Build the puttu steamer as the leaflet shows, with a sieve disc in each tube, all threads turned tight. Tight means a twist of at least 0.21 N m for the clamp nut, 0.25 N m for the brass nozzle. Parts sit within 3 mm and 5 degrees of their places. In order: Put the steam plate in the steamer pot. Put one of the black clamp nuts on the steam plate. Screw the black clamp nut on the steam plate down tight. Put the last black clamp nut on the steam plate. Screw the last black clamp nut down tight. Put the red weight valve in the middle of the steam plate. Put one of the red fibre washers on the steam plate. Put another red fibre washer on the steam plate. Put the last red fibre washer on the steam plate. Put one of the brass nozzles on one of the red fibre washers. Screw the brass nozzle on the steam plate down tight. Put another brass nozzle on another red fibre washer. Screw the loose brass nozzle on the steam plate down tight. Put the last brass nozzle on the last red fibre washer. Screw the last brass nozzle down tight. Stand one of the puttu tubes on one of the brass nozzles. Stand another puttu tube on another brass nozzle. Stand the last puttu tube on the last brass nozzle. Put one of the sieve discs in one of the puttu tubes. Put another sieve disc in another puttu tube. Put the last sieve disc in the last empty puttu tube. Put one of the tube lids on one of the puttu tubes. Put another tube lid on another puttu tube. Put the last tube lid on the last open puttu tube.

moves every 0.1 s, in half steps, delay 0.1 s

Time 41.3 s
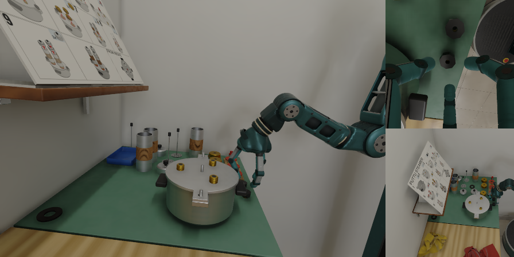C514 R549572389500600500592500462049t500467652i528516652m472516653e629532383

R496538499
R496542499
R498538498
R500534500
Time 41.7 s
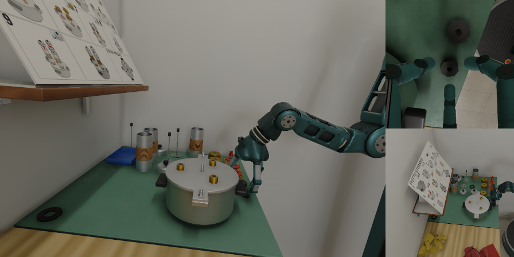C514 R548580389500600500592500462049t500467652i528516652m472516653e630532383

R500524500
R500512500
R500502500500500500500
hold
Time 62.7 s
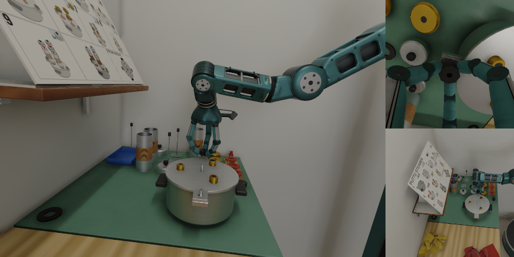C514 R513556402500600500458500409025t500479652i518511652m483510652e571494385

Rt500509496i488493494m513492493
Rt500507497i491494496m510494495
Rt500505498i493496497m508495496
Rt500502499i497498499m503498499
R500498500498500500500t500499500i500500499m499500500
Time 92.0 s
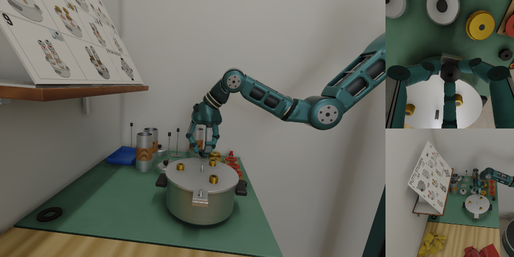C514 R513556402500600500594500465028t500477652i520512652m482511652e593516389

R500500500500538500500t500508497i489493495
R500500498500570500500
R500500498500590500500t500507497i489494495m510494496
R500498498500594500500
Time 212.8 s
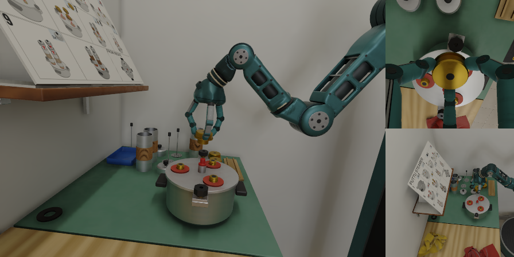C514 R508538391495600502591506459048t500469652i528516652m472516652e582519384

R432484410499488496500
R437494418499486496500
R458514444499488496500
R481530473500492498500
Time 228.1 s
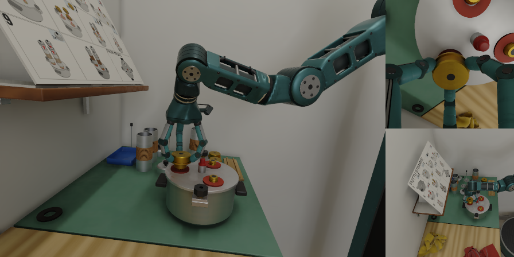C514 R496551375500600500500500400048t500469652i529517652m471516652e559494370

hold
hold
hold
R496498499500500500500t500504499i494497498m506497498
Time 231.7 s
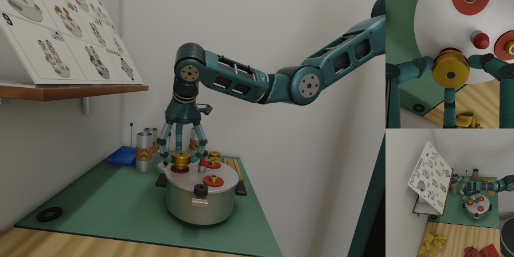C514 R495550374501600500536500407058t500464652i534520652m468519652e566504371

R502502502500390500500t500503500i498499500m502499500
R500500502500392500500t500505500i496498500m504498500
R500500502500400502500i496498500
R500500502498434502500t500504500i496498500m504498500
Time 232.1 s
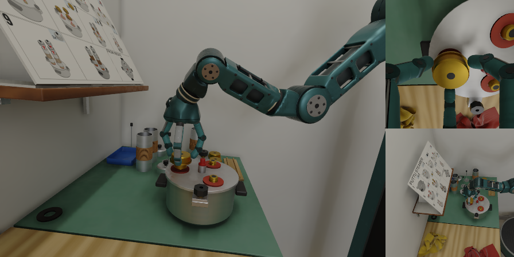C514 R495550374501600500587499450055t500466652i532519652m469518652e573511375

R500502502498472500500i496498500m501500500
Ri497498499m504498499
R500502500500508500500t500506498i493496498m509495497
R500502500500544500500t500510497i488493496m514492495
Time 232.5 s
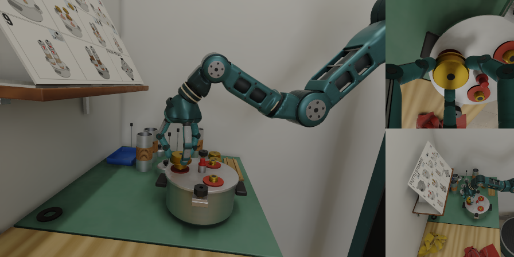C514 R495550374500600500598500478051t500468653i530517653m470517653e575513378

R500502500500582500500
R500500500500604500500
R500500498502610500500
R500500498502612498500
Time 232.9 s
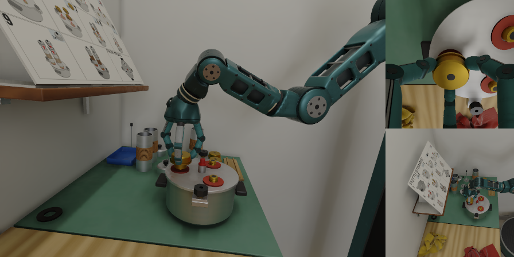C514 R495551375500600499570500429048t500470652i529517652m471517652e570508373

R500500498500612500500
R498500498500610500500
R498500498502602500500
R498498498502566498500
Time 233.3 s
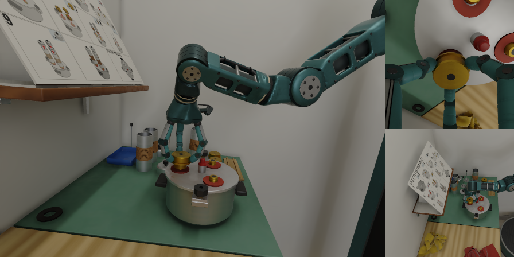C514 R496551375500600500499500400048t500470652i529517652m471517652e559494370

R498498498500528498500
hold
hold
Rt500507498i491495497m509494497
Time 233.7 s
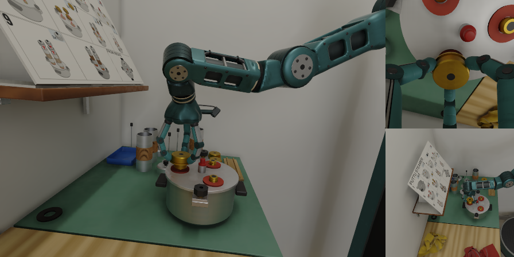C514 R496551375500600500479500402048t500469652i529517652m471517652e556490370

Rt500502499i497498499m503498499
Rt500499500i501500500m499500500
R496500499500490500500t500499500i501501500m499501500
R496500499498456500500t500498500i501501500m498501500
R498500498498418500500t500498500i501501500m498501500
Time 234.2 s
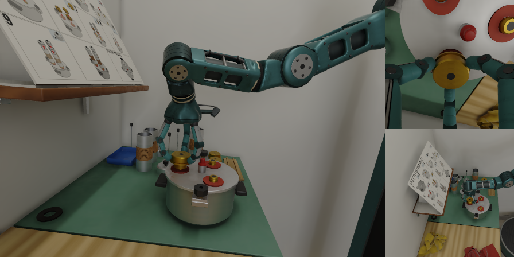C514 R495550375500600500484500401052t500467653i531518652m470517652e558492370

R502502500500396500500t500496500i502501500m497502500
R502500500500390502500i503501500m498501500
R502500502500390502500t500498500
R502500502500390500500t500504500i497498500m502499500
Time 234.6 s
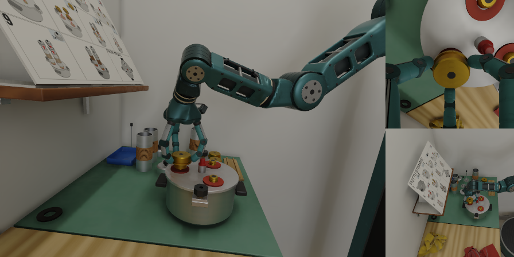C514 R495550374500600500554500416059t500463653i534519653m468519652e569507373

R502502502500392500500t500505500m504498500
R500502502500400500500t500505500i496497500
R500502502500434502500t500503500i496497500m504498500
Rt500501500i495497500m499500500
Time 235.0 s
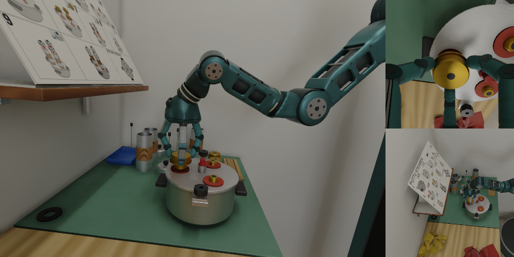C514 R495551374500600500596500472052t500468653i531518653m470517652e575513377

Rt500504499i495497499m505497499
R500500502500508500500t500508497i491495497m509495497
R500500500500544498500t500511496i488493495m514492495
R500500500500582498500
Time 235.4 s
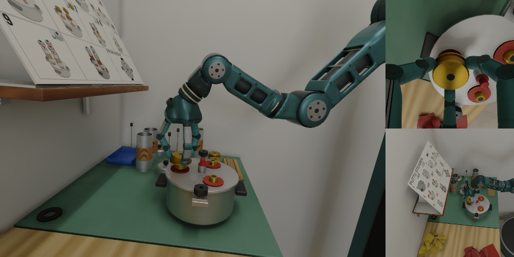C514 R495551374500600500596500473049t500469652i529517653m470517652e574513377

R500500500500604500500
R500500498500608500500
R500498498500610500500t500509497
R498498498502610500500
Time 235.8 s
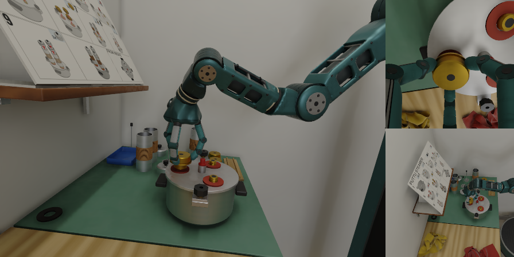C514 R495551375500600499555499416048t500470652i529517652m471517652e567505372

R498498498502610500500
R498498498502604500500t500507498i491495497m509494497
R498498498500568500500t500502499i497498499m503498499
R496498499500528500500t500499500i501500500m499500500
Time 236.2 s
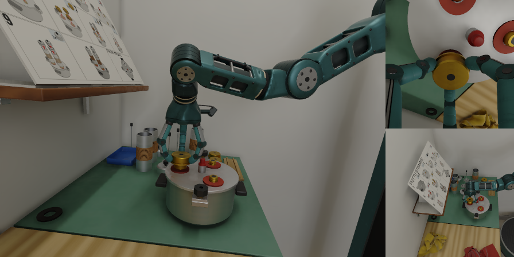C514 R496551375500600500484500401049t500469652i529517652m471517652e557491370

Rt500499500m499501500
R498498498500492500500t500499500i501501500m498501500
R498500498498456500500t500498500i501501500m497502500
R500500498498416498500t500497500i502501500m497502500
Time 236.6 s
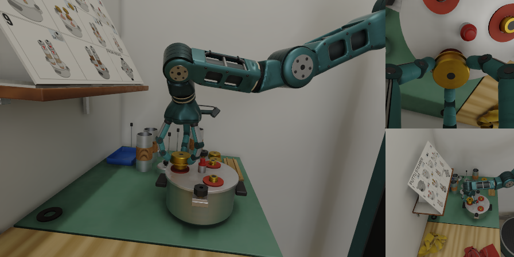C514 R495551374500600500483500401053t500467652i532518653m470518652e558493370

R502500500500394498500t500497500i502501500m498501500
R502500502502390500500t500498500
R502502502500392502500t500498500i500500499
R502502502500392502500t500503500i497498500m502499500
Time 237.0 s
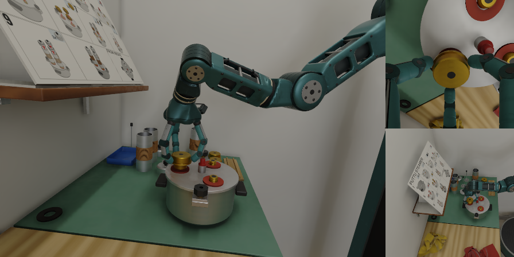C514 R495551374501600500554500416059t500464652i534519653m467519652e569507373

R500500502500392500500t500505500i496498500m504498500
R500500502500398500500
R500500502500432500500t500504500i496498500m504498500
Ri496498500m499500500
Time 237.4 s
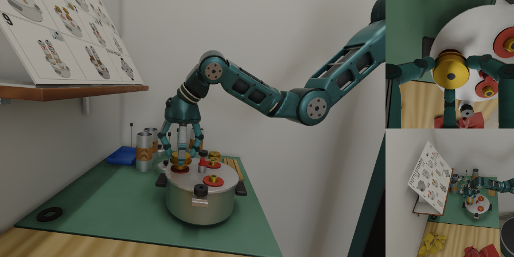C514 R495551374500600500596500473052t500468652i531518652m470517652e575513377

Rt500502499i497498499m503498499
R500502500498508500500t500506498i493496498m508495498
R500502500498544500500t500510497i488493496m514492496
R500500500500582500500i488493496
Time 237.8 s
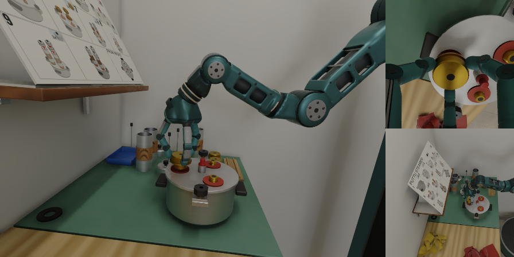C514 R495551374500600500596500473049t500469652i529517652m470517652e574513377

R500500500502604500500t500509497
R500500498502610500500
R500500498500610500500
R498500498500610500500
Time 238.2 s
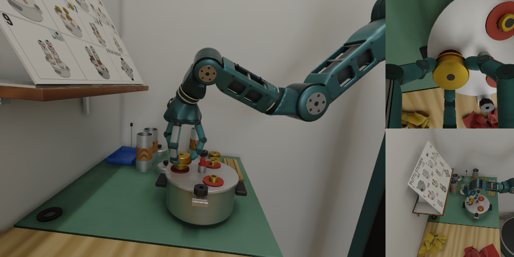C514 R495551375500600500554500416048t500470652i529517652m471517652e567505372

R498500498500610500500
R498500498502604500500
R498498498502568498500
hold
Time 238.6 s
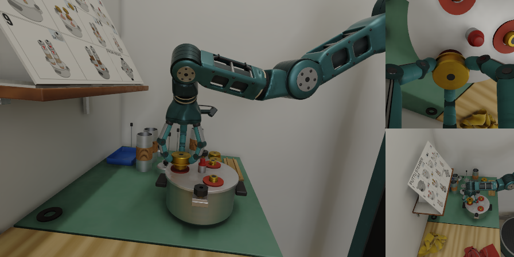C514 R496551375500600500484500401048t500469652i529517652m471517652e557491370

hold
hold
R496498499498500500500t500505499i494497498m506496498
Rt500499500i500500501m501500500
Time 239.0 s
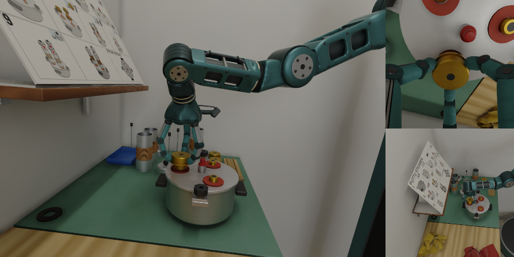C514 R496551375501600500479500402049t500469652i529517652m471517652e556489370

Ri501500500m499500500
R498500498500490502500t500499500i501501500m498501500
R498502498500456500500t500499500i501501499m498501500
R500502498500416500500t500498500i501501500m497502500
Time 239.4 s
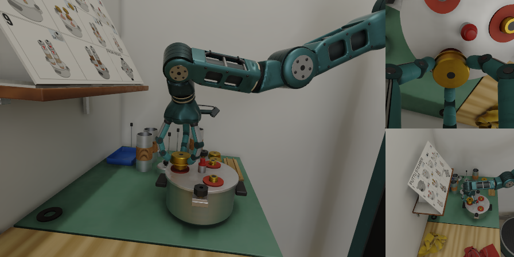C514 R495551374500600500490500400054t500467653i532518653m470518652e558493370

R502500500500396500500t500496499i502501499
R502500502500392500500i502501500
R502500502500390500500t500497500
R500500502500390500500t500502500i498499500m502499500
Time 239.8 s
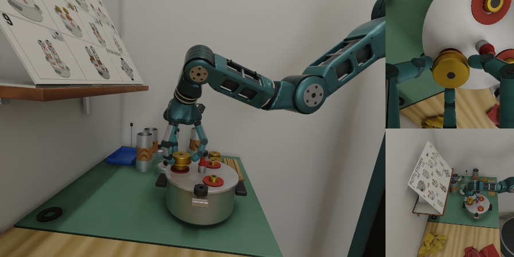C514 R495551374501600500561500421059t500463652i534519652m467519652e569507373

R500502502500392500500t500504501i496498500m504498500
R500500502500400500500
R500500500498434502500t500504500i496498500m504498500
R500500500498472502500t500504500i496498500m501500500
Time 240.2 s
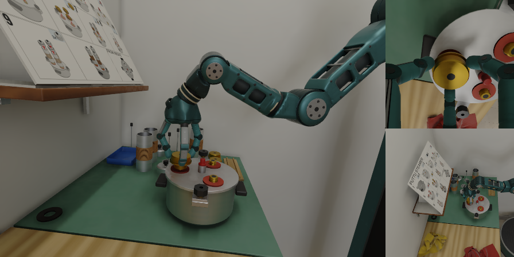C514 R495551374500600501596500472053t500466653i531518652m470517653e574512377

R500502502t500502499i498499499m502499499
R500502502500508500500t500504499i493496498m507496498
R500502500500544498500t500508497i489494496m512493496
R500500500500582498500t500509497i487493496m514492495
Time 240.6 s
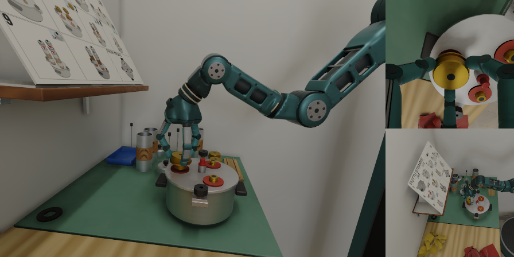C514 R495551374500600500594500467049t500469652i529517652m471517652e574513377

R500500500500604500500
R500500500502610500500
R500500498502610500500
R500500498502610500500
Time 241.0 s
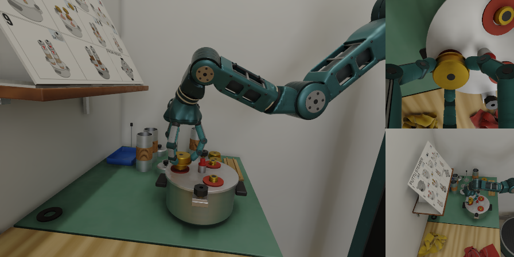C514 R495551375500600500546500411048t500469652i529517652m472516652e567505372

R498500498500610500500
R498498498500602500500t500506498i491495497m509495497
R498498498500568500500t500502499i497498499m503498499
R498498498500528498500t500499500i501500500m499500500
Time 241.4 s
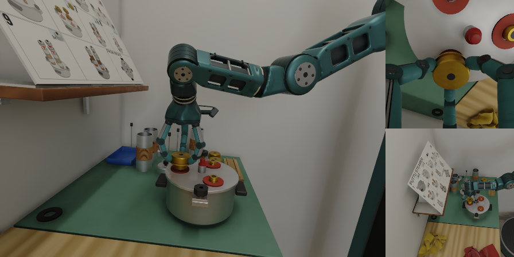C514 R496551375500600500484500401049t500469652i529517652m472516652e559494370

Rt500499500m499501500
R498498498500492500500t500499500i501501500m498501500
R498500498498456500500t500498500i502501500m497502500
R500502498498416500500t500497500i503501500
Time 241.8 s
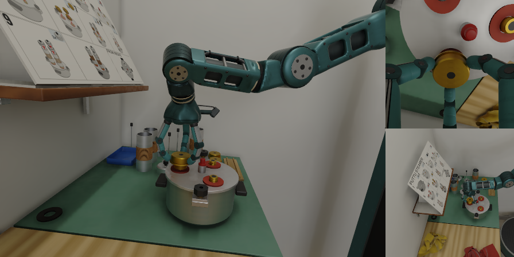C514 R495551374500600500490500400054t500466652i532519652m470517652e558492370

R502502500500394500500
R502500502502390500500t500497500
R502500502500390500500i499500500
R502500502500392500500t500502500i498499500m502499500
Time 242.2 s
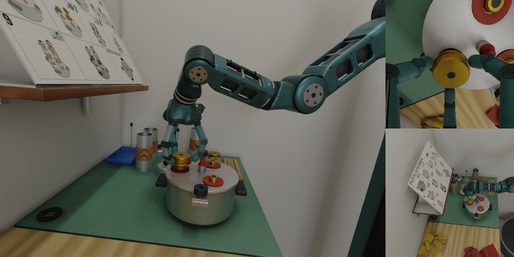C514 R495551374501600500561499421059t500463652i534519652m468519652e569507373

R502500502500392502500t500504500i496498500m504498500
R500500502500398502500i496498500
R500502502500434500500t500504500i496498500m504498500
R498502502498472500500t500503500i496498500m499500500
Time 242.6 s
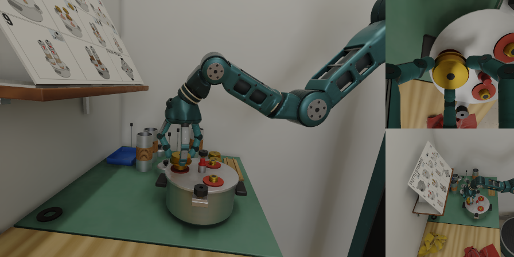C514 R495551374500600501597500475052t500467652i530518652m470517652e575513377

R500502500t500501500i498499500m502499500
R500502500500508500500t500503499i493496498m507496498
R502502500500546500500t500507498i489494496m513493496
R500500500500584498500t500508497i487493495m514492495
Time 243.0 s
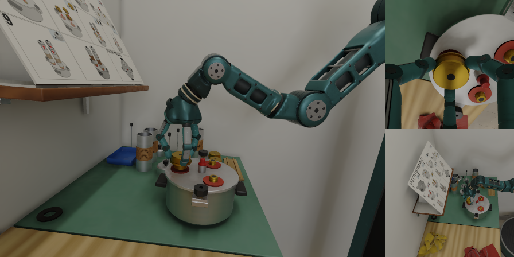C514 R495551374500600500594500467049t500469652i529517652m471517652e574513377

R500500500500604498500m513493496
R500500500502608500500
R500500498502610500500
R498498498502610500500
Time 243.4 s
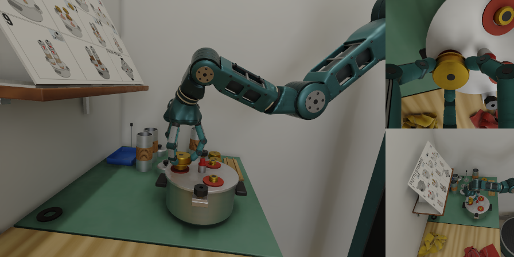C514 R495551375500600499546499411048t500469652i529517652m472516652e567505372

R498498498500610500500
R498498498500604500500
R498498498502568500500
hold
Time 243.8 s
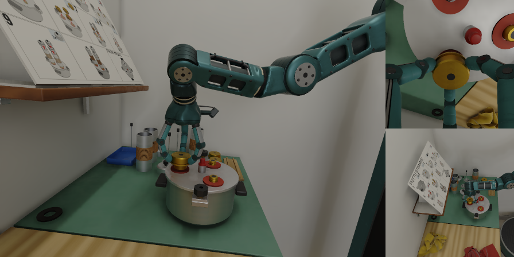C514 R496551375500600500484500401048t500469652i529517652m472516652e559494370

hold
hold
R498498498498500500500t500504499i494497498m506497498
Rt500499500i499500500m501500500
Ri501500500m499500500
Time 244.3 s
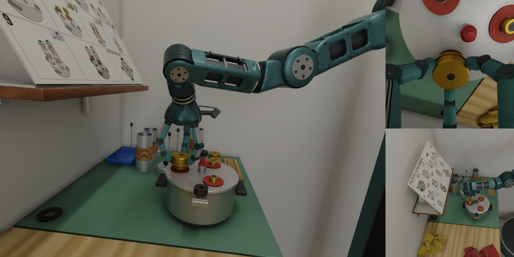C514 R496551375500600500479500402049t500469652i529517652m472516652e557490370

R498498498500490500500t500498500i501501500m499501500
R498500498500456500500t500498500i502501500m498501500
R500502498500418498500t500498500i502501500m497502500
R502502500500396498500t500498500i502501500
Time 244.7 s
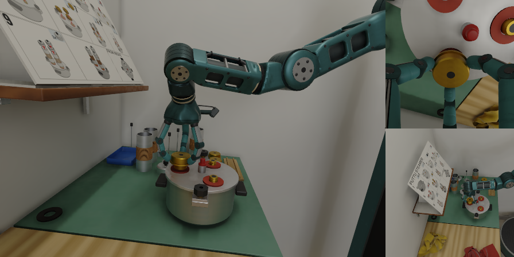C514 R495551374500600500498500400054t500466652i532519652m470517652e561497370

R502500502500390500500t500498500
R502500502500390502500t500498500i501500500m499501500
R502500502500390500500t500502500i497499500m502499500
R500500502500392500500t500504500i496498500m504498500
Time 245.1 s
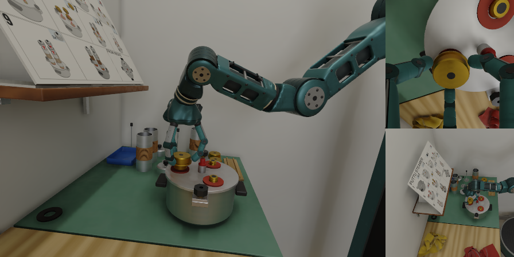C514 R495551374500600500569500427058t500463652i533519652m468519652e571510374

R500500502498400500500i496498500
R500500502498434502500t500504500i496498500m504498500
R500502502500472502500t500501500m502499499
Rt500504499i493496498m507496498
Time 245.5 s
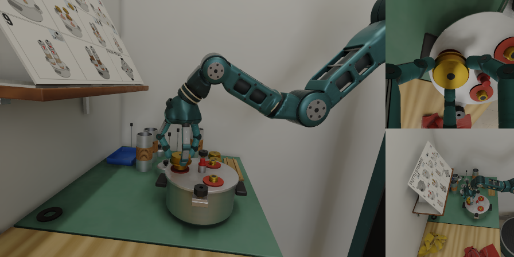C514 R495551374500600500597500475051t500467652i530518653m470517653e575513378

R500502500500508498500t500507498i489493496m512493496
R500502500500544498500t500508497i488493495m513493495
R500500500500582500500m512493496
R500500500500604500500
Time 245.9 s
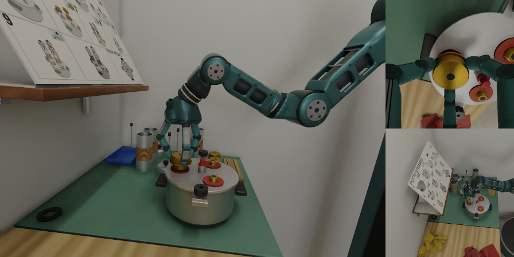C514 R495551374500600500591500459048t500469652i529517652m471516652e573512376

R500500500500610500500i489494496
R500500498500610500500t500507498
R498500498502610500500
R498500498502610498500
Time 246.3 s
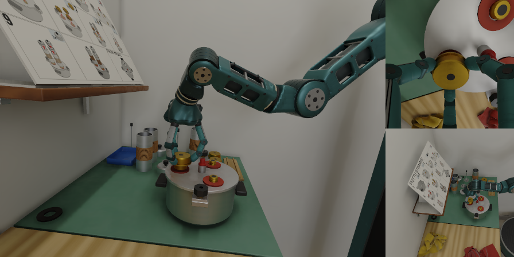C514 R495551375500600499537500407048t500469651i529517652m472516652e565502371

R498498498500604500500t500505498i491495497m509495497
R498498498500568500500t500502499i497498499m503498499
R498498498500528500500t500499500i501500500m499500500
Rt500499500m499501500
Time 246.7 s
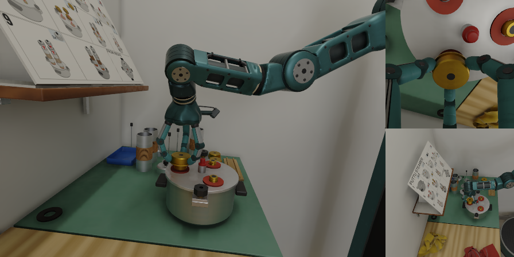C514 R495551375500600500479500402049t500468651i530517652m472516652e556490370

R498498498498490500500t500498500i501501500m498501500
R498500498498454500500t500498500i502501500m497501500
R500502500500416498500t500498500
R502502500500396500500
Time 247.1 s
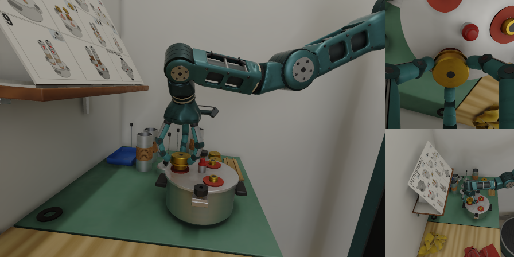C514 R495551374500600499499499400055t500465652i532519652m469518652e561497370

R502500500500392500500m499501500
R502500502500390500500t500499500
R502500502500390500500t500501501i498499500m502499500
R500500502500392502500t500503501i496498500m504498500
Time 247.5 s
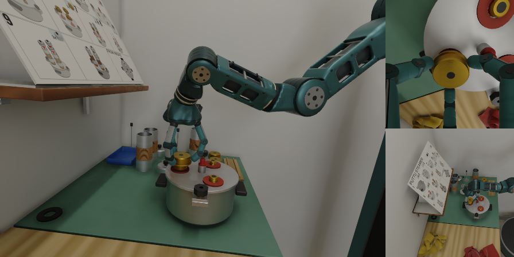C514 R495551374501600500569499427057t500464652i532519652m468518652e571509374

R500500502500398502500
R500500502500434502500t500505500i496498500m504498500
R500502502500472500500t500501500i498499500m501499500
Rt500505498i494497498m506496498
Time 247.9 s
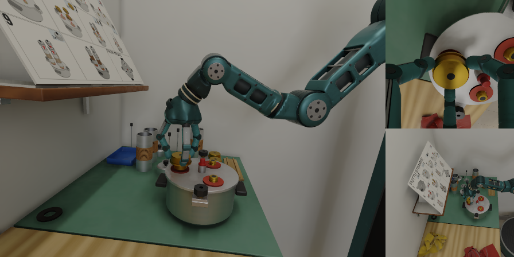C514 R495551374500600500597500477051t500468653i530517652m470517652e575513378

R500502500500508500500t500508497i489494496m511493496
R500502500500546500500t500509497i488493496m513493496
R500500500500584500500
R500500500500604500500m512493496
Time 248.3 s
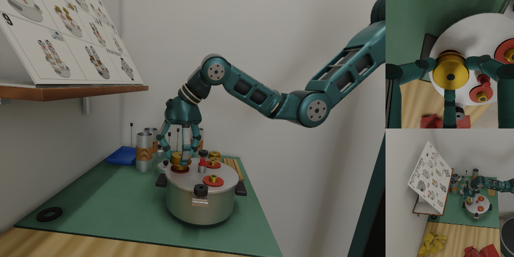C514 R495551374500600500591500459048t500469652i529517652m471517652e573512375

R500500500500608500500
R500500498500610500500
R498500498500610500500
R498500498500610500500
